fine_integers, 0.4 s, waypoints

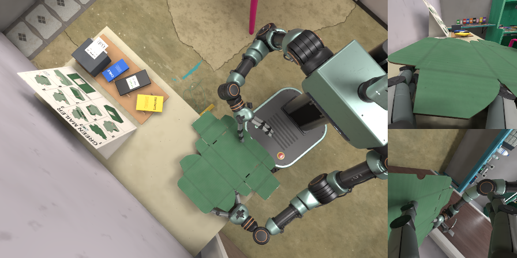R 333 -99 924, 6 92 -39, -62 34 71, 126, tips 0 -76 145, 12 74 147, -12 74 147. L 614 0 881, 14 -97 -21, -99 -12 -12, 126, tips 0 74 145, 12 -73 146, -12 -72 147. Base. Camera 636 -155 2337, -8 -10 -99, -78 63 0
33349,-9909,92364,-7179,22119,14319,12610,0,-7594,14525,1152,7370,14671,-1151,7370,14671,61410,18,88110,14139,-13883,12787,12610,0,7436,14548,1151,-7283,14649,-1151,-7247,14715,0,0,0

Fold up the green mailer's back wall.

35558,-6483,93119,-7089,20599,13211,12610,0,-7557,14499,1152,7360,14675,-1152,7360,14675,61405,15,88109,14137,-13876,12787,12610,0,7438,14545,1152,-7384,14638,-1151,-7282,14702,2,0,1
